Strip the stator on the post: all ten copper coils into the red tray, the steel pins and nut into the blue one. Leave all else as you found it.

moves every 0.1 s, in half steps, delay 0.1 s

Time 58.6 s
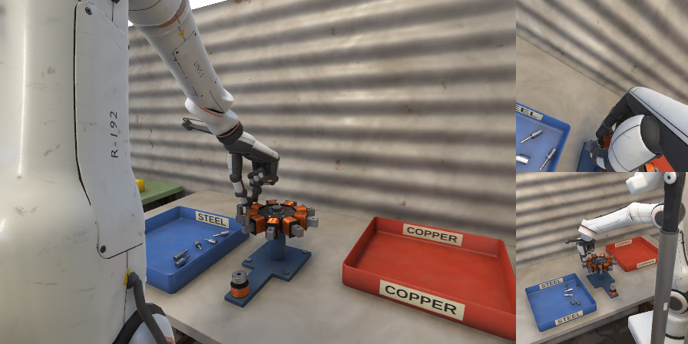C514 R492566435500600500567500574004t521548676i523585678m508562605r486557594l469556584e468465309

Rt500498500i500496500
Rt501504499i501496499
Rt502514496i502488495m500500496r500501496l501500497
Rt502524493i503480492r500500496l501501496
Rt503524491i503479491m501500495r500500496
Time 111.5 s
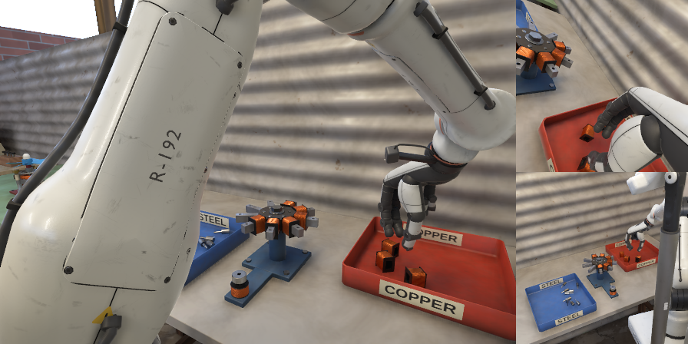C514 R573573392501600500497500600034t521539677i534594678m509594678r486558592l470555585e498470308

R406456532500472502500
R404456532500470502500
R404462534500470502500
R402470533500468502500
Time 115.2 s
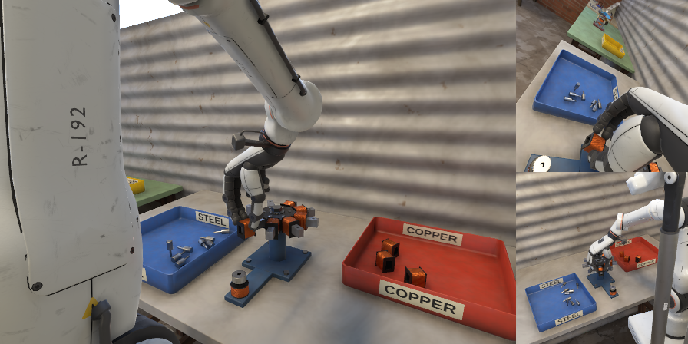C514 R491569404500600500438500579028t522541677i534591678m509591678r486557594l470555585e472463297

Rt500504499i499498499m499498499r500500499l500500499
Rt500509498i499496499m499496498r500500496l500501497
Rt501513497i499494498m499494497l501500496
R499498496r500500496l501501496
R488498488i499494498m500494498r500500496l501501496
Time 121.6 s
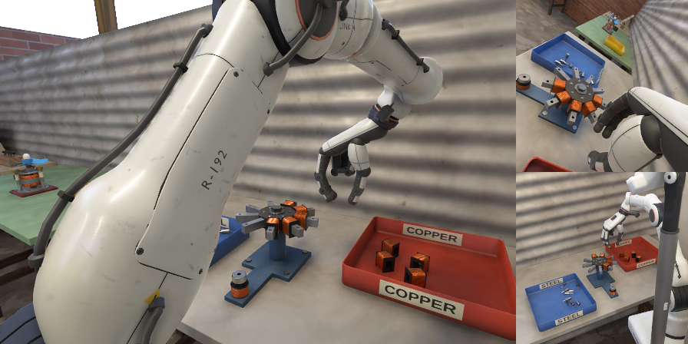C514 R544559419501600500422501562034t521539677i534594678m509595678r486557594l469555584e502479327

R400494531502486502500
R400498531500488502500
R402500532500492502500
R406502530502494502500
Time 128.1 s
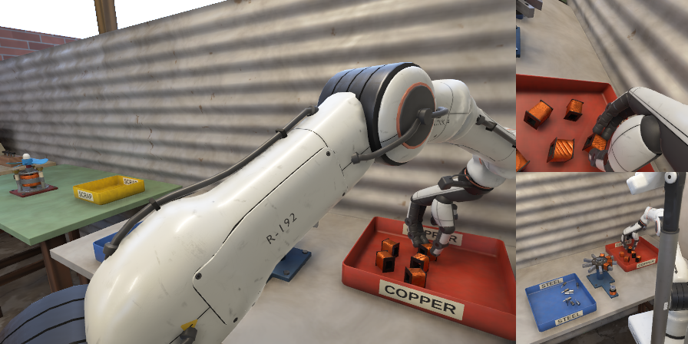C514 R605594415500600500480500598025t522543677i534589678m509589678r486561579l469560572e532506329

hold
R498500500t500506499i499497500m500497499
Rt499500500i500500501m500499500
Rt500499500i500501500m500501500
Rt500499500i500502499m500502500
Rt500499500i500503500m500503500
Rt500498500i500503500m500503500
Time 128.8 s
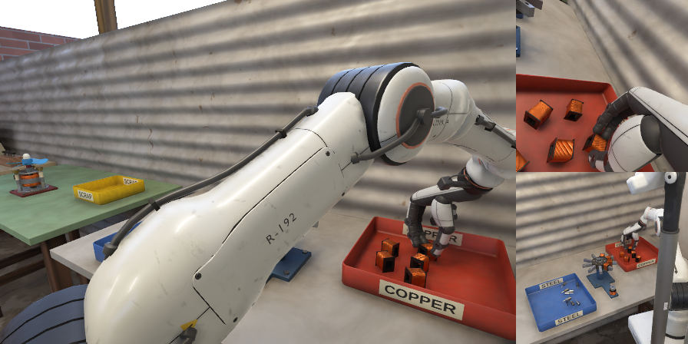C514 R605594415501600500480500598029t521541677i534591678m510591678r486561579l469560572e532506329

Rt500497500
Rt500498500m500502500r500500504l500500503
Ri500501500r500499506l501497507
Rr500495507l502495506
R498488498r500497507l501497506
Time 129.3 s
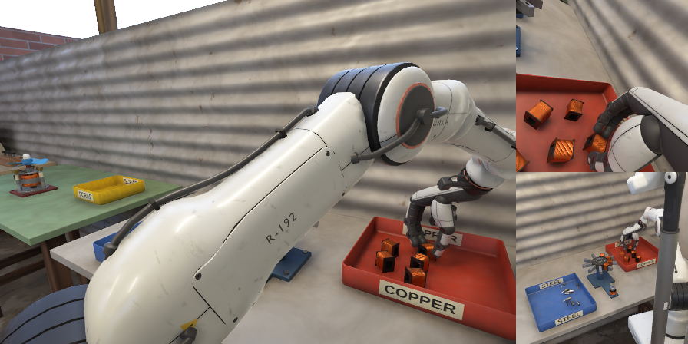C514 R605594415501600500480500598034t521538677i534594678m510594678r486561583l469559576e532506329

R498468498r499501505l500500504
R490444500m499500500r500501505l500501504
R475422502r500500503
R452418507l501499502
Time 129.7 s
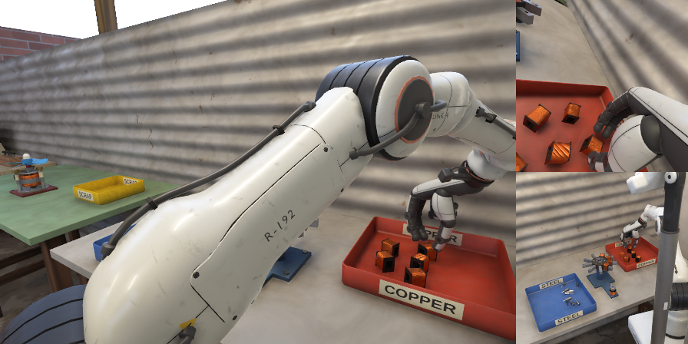C514 R605588416501600500480500598035t521538677i534594678m509595678r486559591l469556583e531504329

R430430509500498500500r500499501
R413446513r500499501
R405456514500496502500
R401464515500494502500
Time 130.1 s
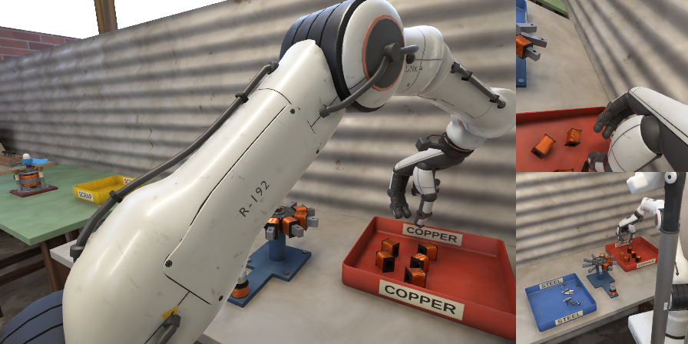C514 R591573418501600500479500598035t521538677i534594678m509595678r486557593l470555585e520491326

R401468515
R401466515500496502500
R401464513500494502500
R403468513500494502500
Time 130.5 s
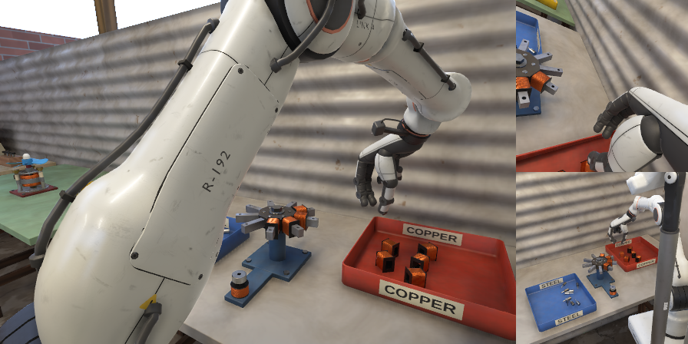C514 R570566421501600501476500597035t521538677i534594678m509595678r486557594l470555585e506479322

R401470515500494502500
R399474515500494502500
R399478515500496500500
R399486515500496502500
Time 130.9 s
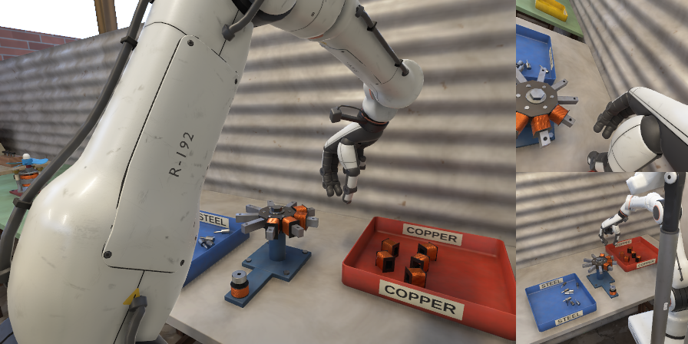C514 R548560424501600500472500596035t521538677i534594678m509595678r486557594l470555585e495472318

R399492515500496502500
R401500513
R407504512
R428512507
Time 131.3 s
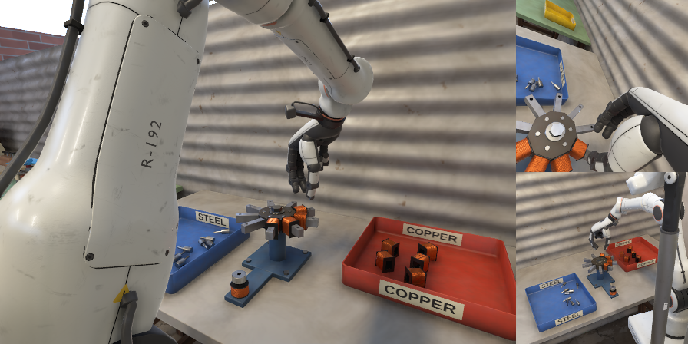C514 R526558428501600500470500595035t521538677i534594678m509595678r486557594l470555585e485468314

R459524504
R486530500
R498530498502498502500
R508520499
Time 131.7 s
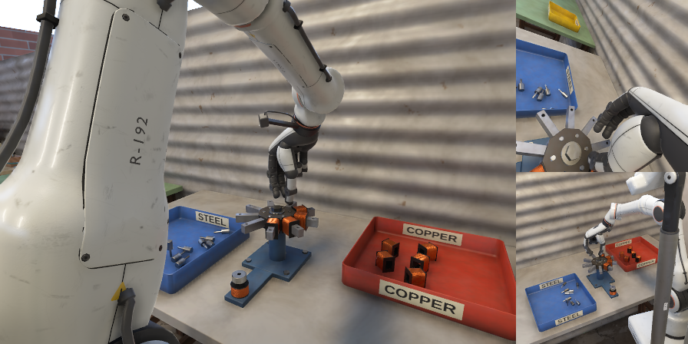C514 R516563429501600500470500595035t521538677i534594678m509595678r486557594l470555585e482467313

R522510503
R533504507500500500500
R541504508
R534498503
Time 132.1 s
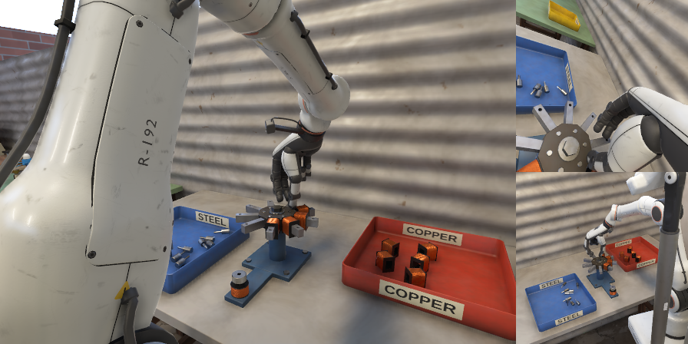C514 R520566431500600500469500595035t523539677i534594678m509595678r486557594l470555585e485469317

R519486493
R513480480
R517486468
R527496470
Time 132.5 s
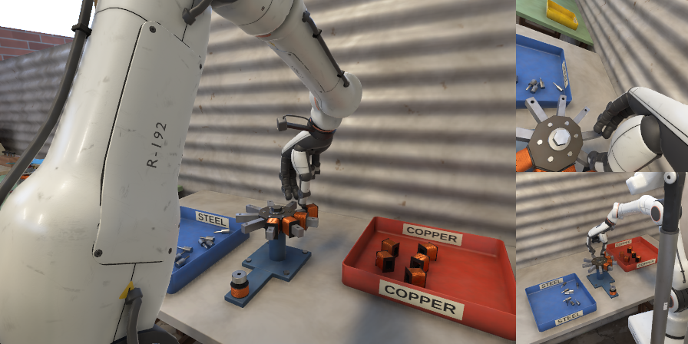C514 R524564430500600500469500595035t521538677i534594678m509595678r486557594l470555585e486469316

R537504481
R531514493
R518520499
R504518499
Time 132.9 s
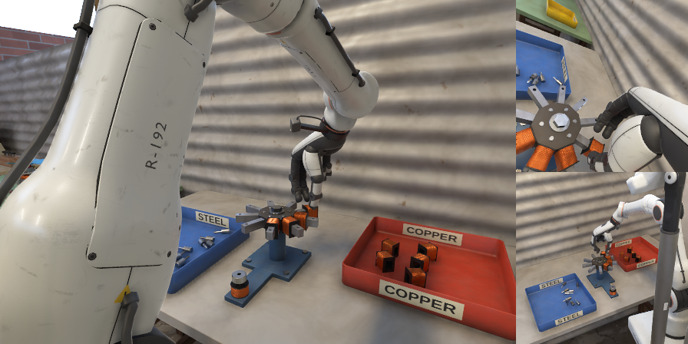C514 R532566426500600500469500595035t521538677i534594678m509595678r486557594l470555585e488470317

R500514498
R498508498
hold
hold
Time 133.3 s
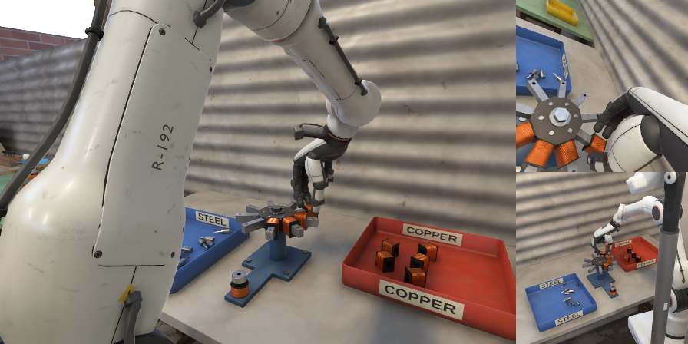C514 R532569426500600500469500595035t521538677i534594678m509595678r486557594l470555585e489470317

R501498496
hold
Rt500506500i500495500m500494500
R498498498
Rt500506500i500495500m500494500
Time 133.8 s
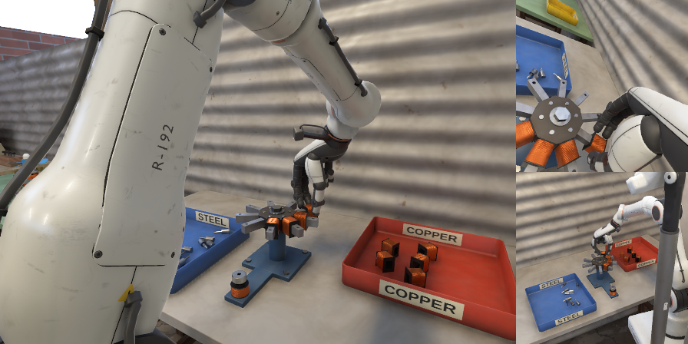C514 R532569426500600500469500595032t521540677i534593678m509593678r486557594l470555585e489470317

Rt500502499i500499500m500498499
Rt500506498i499498499m500497498r500500499l500500499
Rt501511497i499496499m500495498r500500496l501500496
Rt501514496i499494498m500494497r500500496
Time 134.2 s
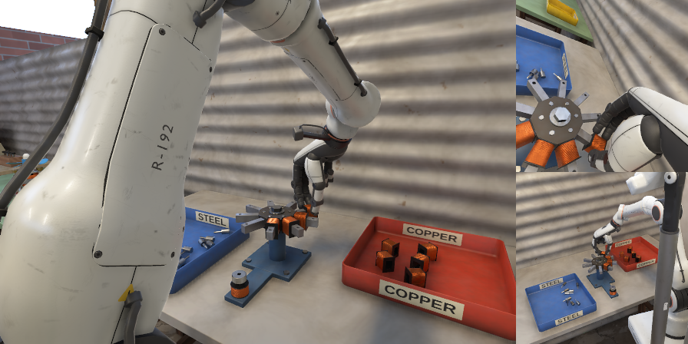C514 R532569426500600500469500595027t521542677i534590678m509590678r486557593l470555585e489470317

Rt501513497r500500496l501501496
R506498499m500493497r500500496l501501496
R520496503r500500496
R531496507m500494498r500501496l500501497
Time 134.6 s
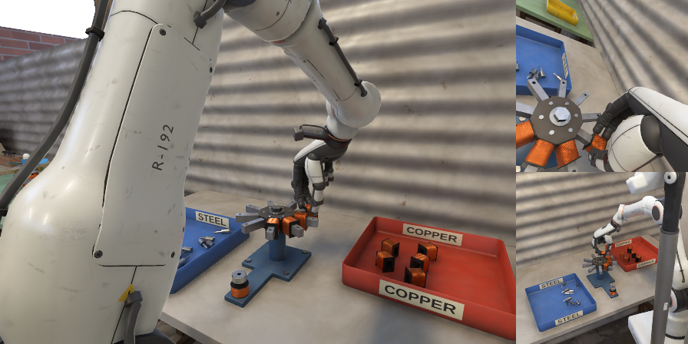C514 R532569426500600500469500595025t522543677i534590678m509589678r486557588l470556579e489470317

R537498508r500501496l500501497
R547500497
R556502478r499501497l500501497
R567502456500504500500
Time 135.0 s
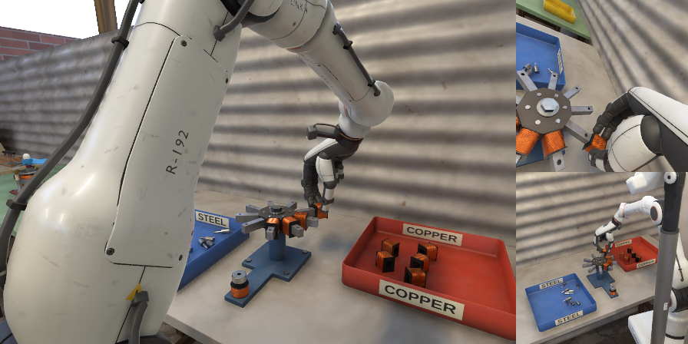C514 R540569428500600500469500595025t522543677i534590678m509590678r486558583l470557575e494473321

R574504442500508500500r499502498l500501498
R577506433500512500500
R577506433500516500500
R577506433500520500500r500502498l500501499
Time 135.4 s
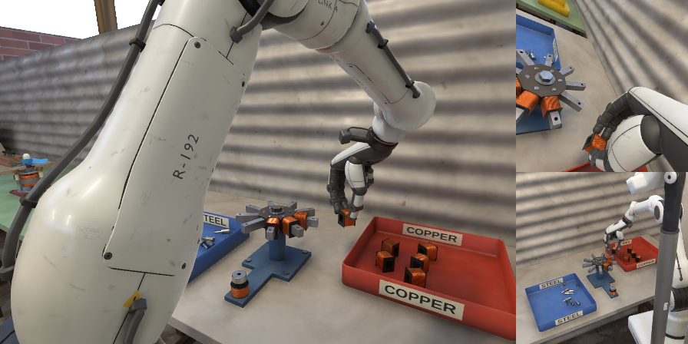C514 R558571415500600500476500597025t522543677i534590678m509590678r486560580l469559573e500474317

R577506435500522498500
R579506433498524498500
R579506433498524498500
R577508435498524500500
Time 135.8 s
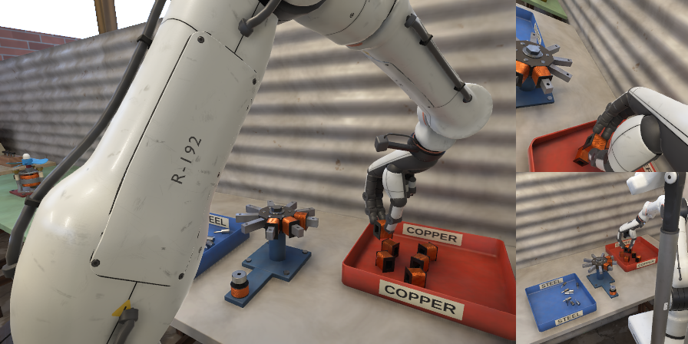C514 R574572403500600501490499600025t522543677i534590678m509590678r486561579l469560572e503474313

R577510435498522500500
R572522438498520498500
R565538445500518498500
R549558457500514498500
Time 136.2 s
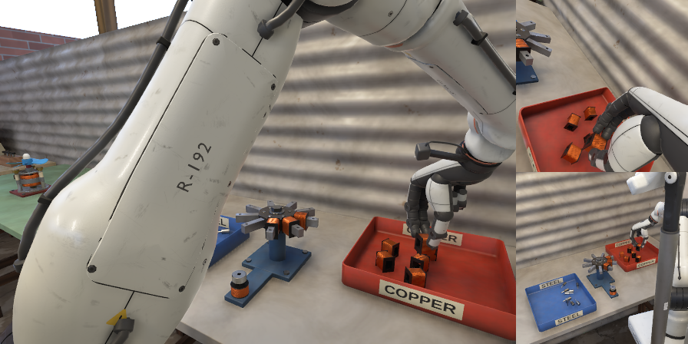C514 R591575389499600500507500600025t522543677i534590678m509590678r486561579l469560572e508476310

R526574474498508498500
R508572489498504498500
R500554498
R498530502
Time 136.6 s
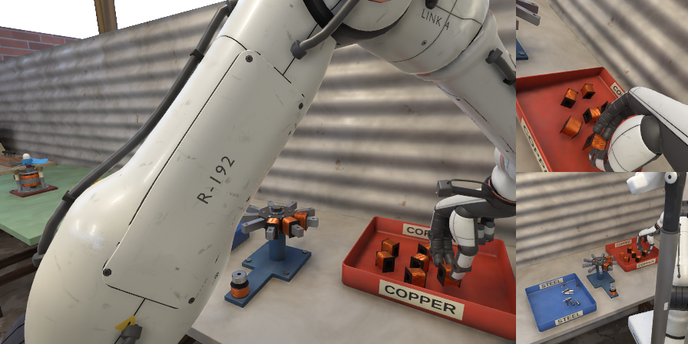C514 R598590383499600500514500599025t522543677i534590678m509590678r486561579l469560572e515480310

hold
R496498499
hold
hold
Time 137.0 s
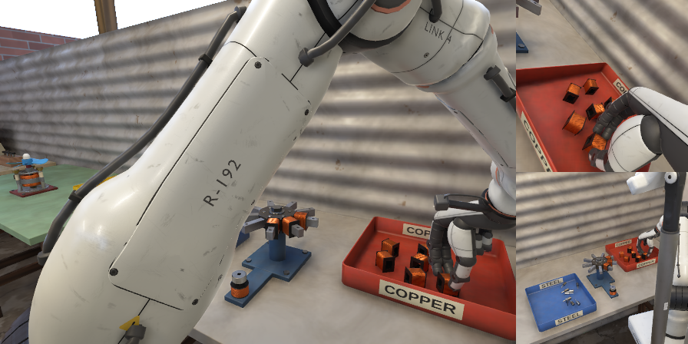C514 R598594383500600500514500599025t522543677i534590678m509590678r486561579l469560572e516481311

hold
hold
R498498502
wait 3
Rt500506498i500497499m500497499
Rt499500500i500499500m500499500
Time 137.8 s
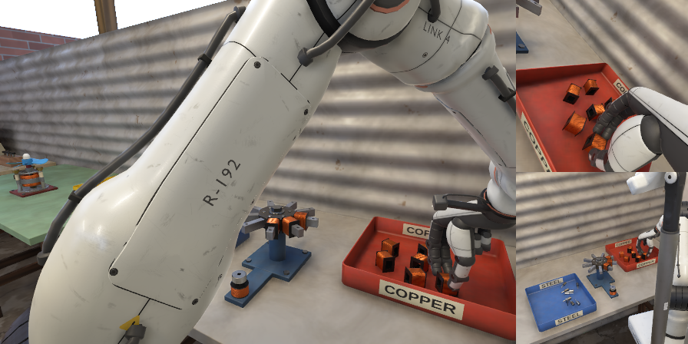C514 R598594383500600500514500599025t522543677i534590678m509590678r486561579l469560572e516481311

Rt500499500i500501500m500501500
Rt500499500i500502500m500502500
Rt500499500i500503500m500503500
Rt500498500i500503500m500503500
Rt500498500i500501500
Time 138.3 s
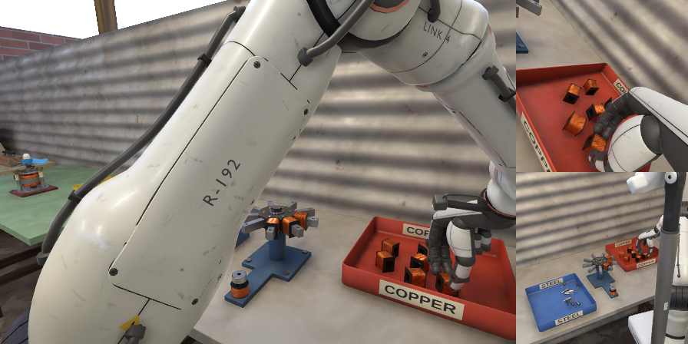C514 R598594383500600500514500599030t521541677i534592678m509592678r486561579l469560572e516481311

Rt500498500r500498503l501498503
Ri500501500m500501500r500498505l500498505
Rr500496507l501497508
R496486497r500498508l501498507
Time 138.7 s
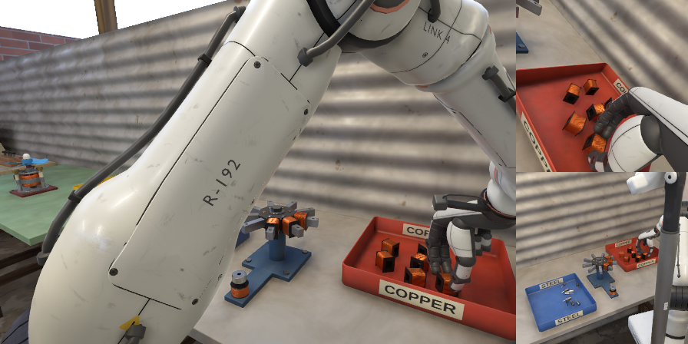C514 R598594383500600500514500599034t521539677i534594678m509594678r486559583l469557576e516481311

R496466497r500500506l501500504
R489440504r500501505l501500502
R472418514500502500500r500500503l501500502
R449414527500504500500r500500503l500500502
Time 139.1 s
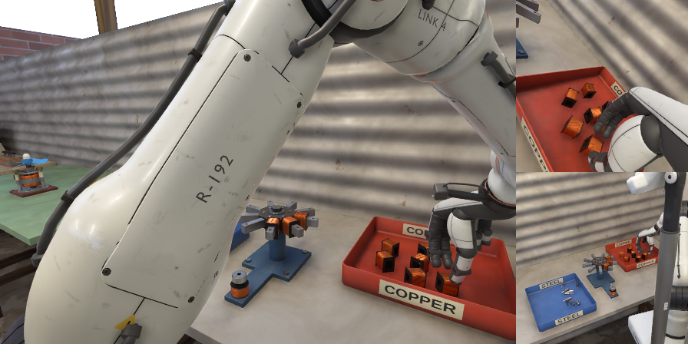C514 R597588383500600500514500599035t521539677i534594678m509595678r486558591l469556582e513478310

R428430535500504500500r500499502l500500502
R414448544500506500500
R408458547498508502500
R404462548500510502500
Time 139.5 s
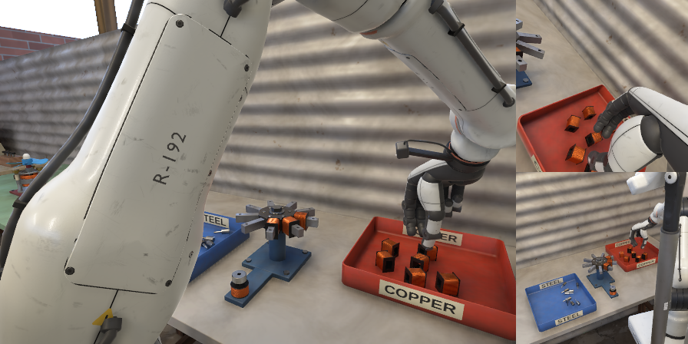C514 R583572391501600501518499598035t521539677i534595678m509595678r486557594l469556584e499471307

R404464548500512500500
R406464548500512500500
R406464548500510502500
R406466548502510502500
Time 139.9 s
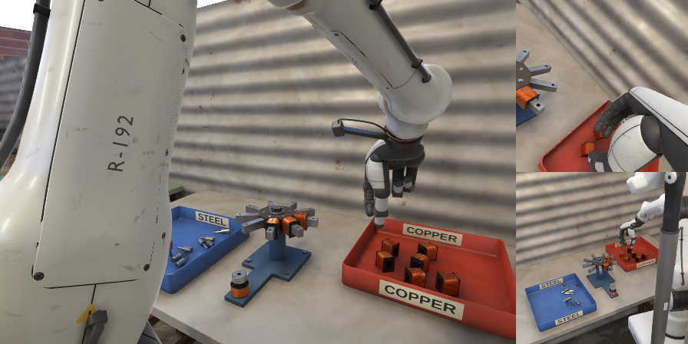C514 R563565401501600500527500596035t521539677i534595678m509595678r486557594l469556584e485466304

R404472548502510500500
R404480548500510500500
R404488548500508502500
R405494550502506502500
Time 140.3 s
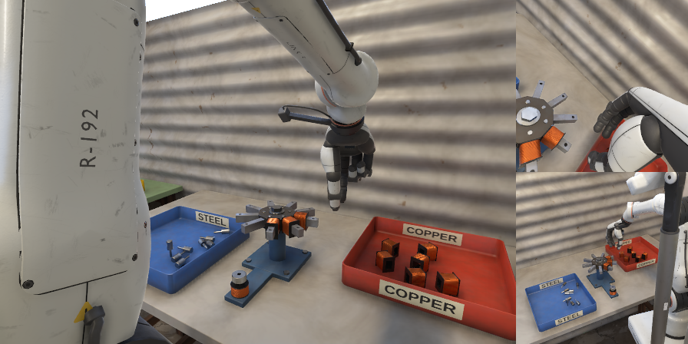C514 R542559412501600500534500594035t521539677i534595678m509595678r486557594l469556584e476464300

R410502547502504502500
R427512537
R457522520
R483530507
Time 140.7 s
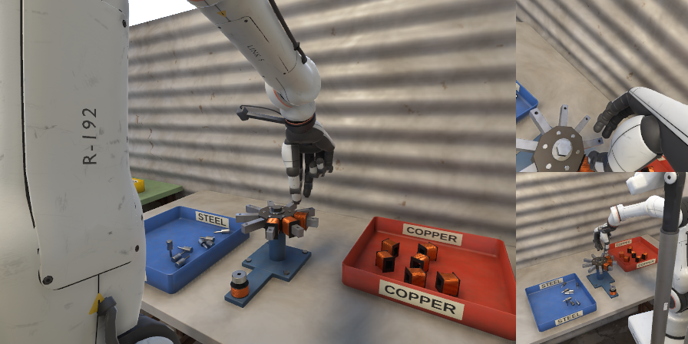C514 R523559422501600500537500593035t521539677i534595678m509595678r486557594l469556584e473464300

R496532499
R507524495
R520510489
R533504485
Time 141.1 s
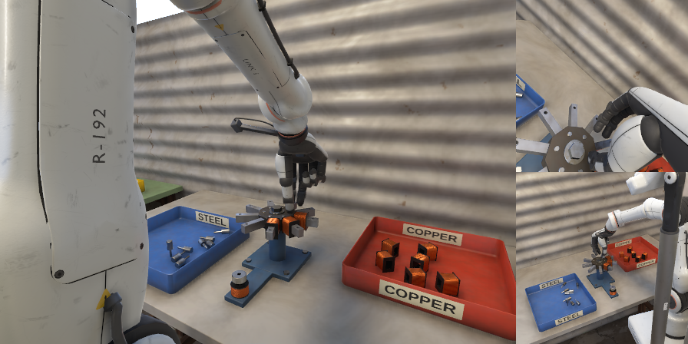C514 R521565423500600500537500593035t523538677i534595678m509595678r486557594l469556584e474464302

R539504482
R531498481t497499500
R513488482
R500480476t500499500
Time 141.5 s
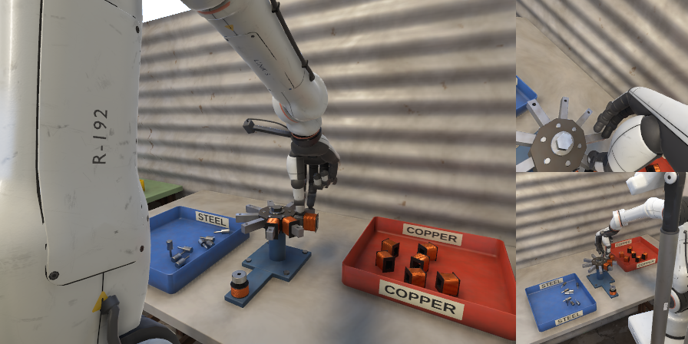C514 R527566420499600500537500593035t521539677i534595678m509595678r486557594l469556584e475464302

R496484463t501500500
R502496458
R518506462
R522514473
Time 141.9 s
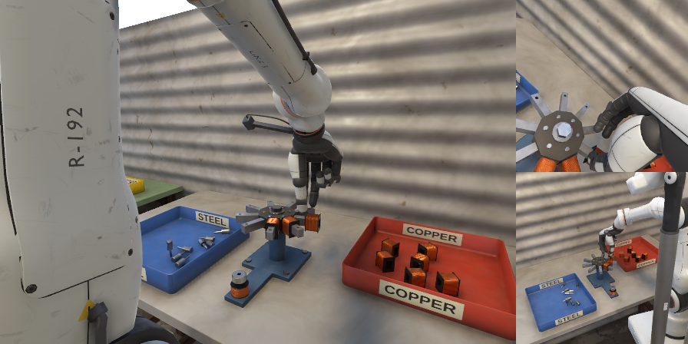C514 R528563414500600501537499593035t521538677i534595678m509595678r486557594l469556584e472463296

R514518486
R505520495
R502516498
R500510498
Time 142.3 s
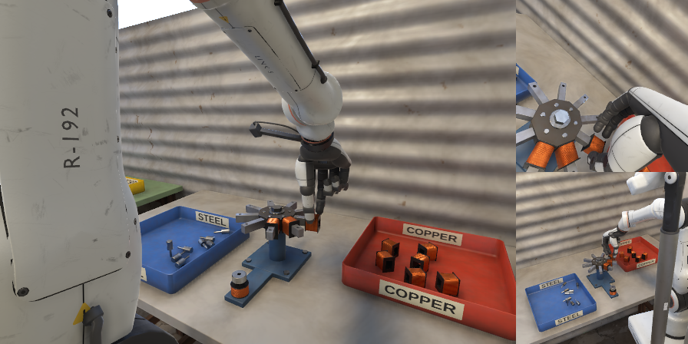C514 R531567410500600501537500593035t521538677i534595678m509595678r486557594l469556584e472463296

hold
hold
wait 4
R502498498
hold
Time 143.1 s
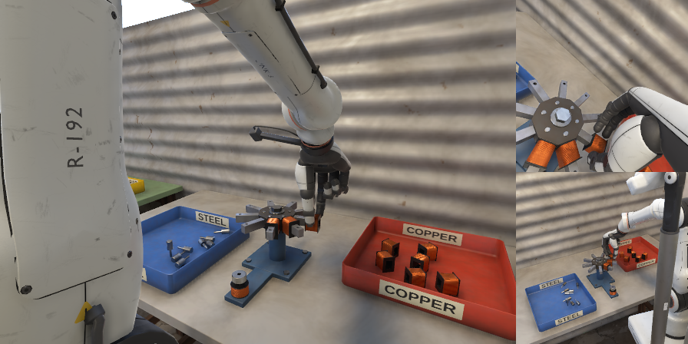C514 R531569410500600500537500593035t521538677i534595678m509595678r486557594l469556584e473463297

hold
hold
Rt500505500i500496500m500494500
hold
Rt500505500i500496500m500494500
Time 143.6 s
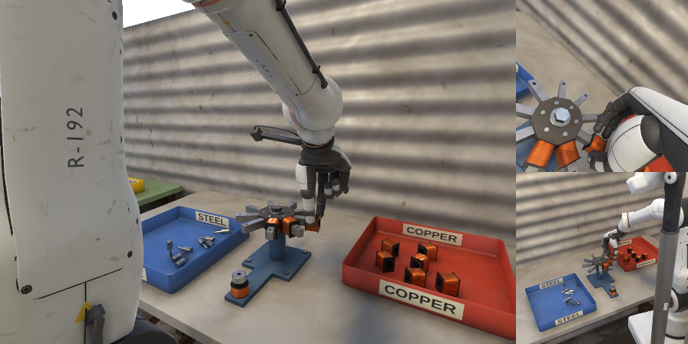C514 R531569410500600500537500593028t522541677i534591678m509590678r486557594l469556584e473463297

Rt500499500i500495500m499499500
Rt500501499i499500500m499498499
Rt500507498i499499499m500496498r500500499l501500499
Rt501512497i499497499m500494498r500500496l501501496
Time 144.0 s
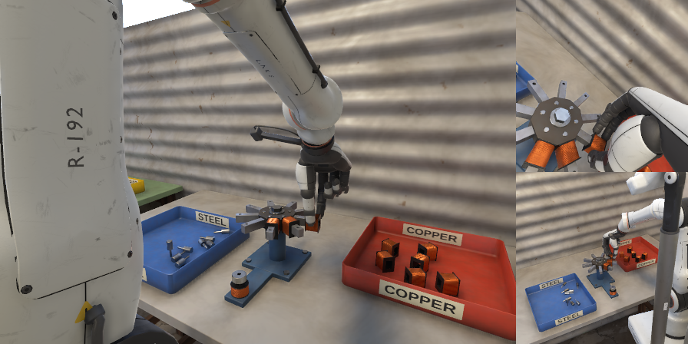C514 R531569411500600500537500593028t522541677i534590678m509589678r486557594l469556584e473463297

Rt501514497i499495499m500493498r500500496
R507498493t500512497r500500496l501501496
R520498489r500500496l501501497
R533500485i500495498r500500496l500501497
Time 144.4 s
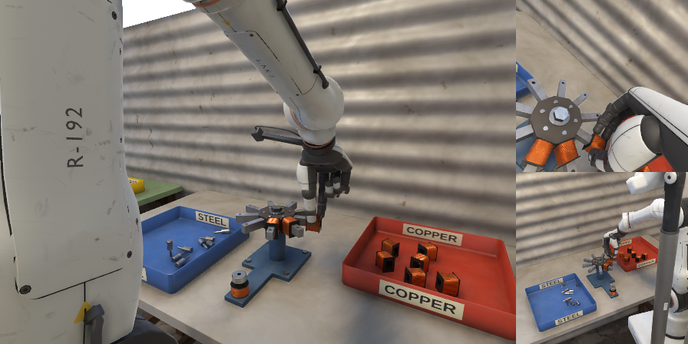C514 R532569410500600500537500593025t522543676i533590678m509589678r486557589l470557579e473463297

R541500482r500501496l500500497
R560500481r500501496l500501497
R582504480500502500500
R598506483500504500500i499495499m499493497r499501496l500501497
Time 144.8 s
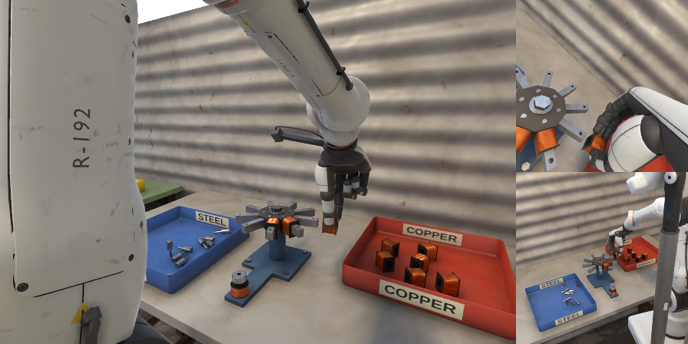C514 R543569406500600500537500593025t522543676i534590677m509589678r486558584l470558575e475464299

R604508484500508500500
R606508484500512498500
R606508484500514498500r500502499
R606506484500516498500
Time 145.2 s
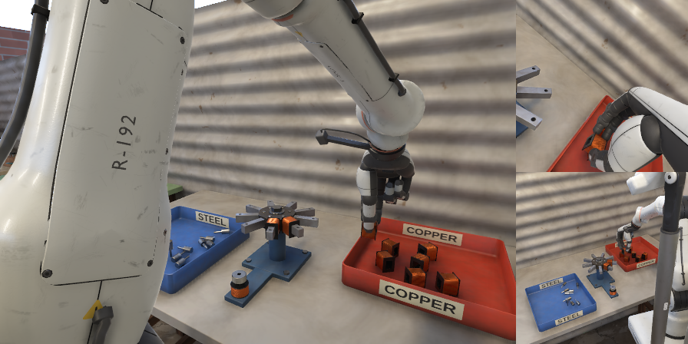C514 R566571404499600500543500590025t522543676i533590678m509589678r486558581l469559573e485466305

R606506484500518498500
R606508484500518498500r499502499
R603510486501516496500
R599518487501514496500
